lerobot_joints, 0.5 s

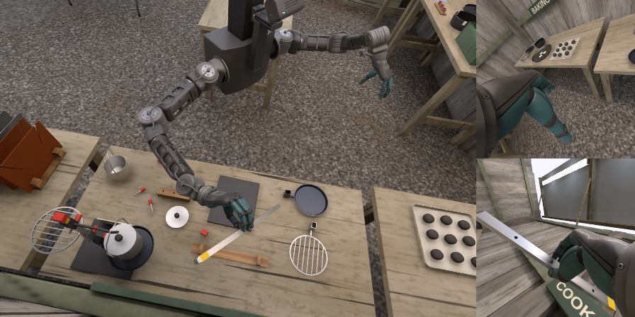R joints 65 80 -57 78 25 20 28, 684 -567 376, 97 -11 -24, 26 53 81, 15, tips 15 31 124, 21 61 125, 4 61 124, -13 60 121. L joints 81 59 -46 104 69 -97 35, 556 325 328, 0 0 -100, -100 0 0, 96, tips 15 12 123, 21 -106 124, 4 -106 125, -13 -107 122. Torso joints 150. Base. Camera 800 -751 1063, -38 39 -84, 64 77 7
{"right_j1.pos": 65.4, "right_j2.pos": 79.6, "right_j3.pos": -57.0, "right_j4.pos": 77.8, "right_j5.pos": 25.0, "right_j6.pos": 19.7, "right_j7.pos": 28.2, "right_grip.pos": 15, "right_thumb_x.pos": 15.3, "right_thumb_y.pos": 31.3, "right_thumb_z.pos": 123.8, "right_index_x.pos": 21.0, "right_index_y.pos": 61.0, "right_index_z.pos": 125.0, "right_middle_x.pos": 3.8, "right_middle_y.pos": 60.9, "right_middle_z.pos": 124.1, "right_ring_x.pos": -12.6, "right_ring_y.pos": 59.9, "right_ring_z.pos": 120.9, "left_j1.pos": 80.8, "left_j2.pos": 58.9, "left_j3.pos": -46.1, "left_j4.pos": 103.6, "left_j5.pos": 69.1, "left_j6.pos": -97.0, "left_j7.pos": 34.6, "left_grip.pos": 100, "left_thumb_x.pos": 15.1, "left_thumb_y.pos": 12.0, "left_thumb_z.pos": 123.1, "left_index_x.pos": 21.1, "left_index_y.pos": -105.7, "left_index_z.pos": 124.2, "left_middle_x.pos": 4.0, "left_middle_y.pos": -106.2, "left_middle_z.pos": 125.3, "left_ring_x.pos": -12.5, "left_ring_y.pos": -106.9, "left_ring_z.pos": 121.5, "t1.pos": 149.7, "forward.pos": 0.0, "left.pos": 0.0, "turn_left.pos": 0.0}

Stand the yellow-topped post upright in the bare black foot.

{"right_j1.pos": 63.4, "right_j2.pos": 82.9, "right_j3.pos": -56.5, "right_j4.pos": 78.9, "right_j5.pos": 19.7, "right_j6.pos": 39.3, "right_j7.pos": 21.9, "right_grip.pos": 0, "right_thumb_x.pos": 14.4, "right_thumb_y.pos": 54.2, "right_thumb_z.pos": 114.8, "right_index_x.pos": 20.1, "right_index_y.pos": 48.3, "right_index_z.pos": 120.2, "right_middle_x.pos": 4.1, "right_middle_y.pos": 56.5, "right_middle_z.pos": 122.3, "right_ring_x.pos": -12.4, "right_ring_y.pos": 57.4, "right_ring_z.pos": 120.0, "left_j1.pos": 80.8, "left_j2.pos": 58.8, "left_j3.pos": -46.1, "left_j4.pos": 103.6, "left_j5.pos": 69.1, "left_j6.pos": -97.0, "left_j7.pos": 34.6, "left_grip.pos": 100, "left_thumb_x.pos": 15.1, "left_thumb_y.pos": 12.0, "left_thumb_z.pos": 123.1, "left_index_x.pos": 21.1, "left_index_y.pos": -105.7, "left_index_z.pos": 124.2, "left_middle_x.pos": 4.0, "left_middle_y.pos": -106.2, "left_middle_z.pos": 125.3, "left_ring_x.pos": -12.5, "left_ring_y.pos": -106.9, "left_ring_z.pos": 121.5, "t1.pos": 149.8, "forward.pos": -0.1, "left.pos": -0.1, "turn_left.pos": 0.0}
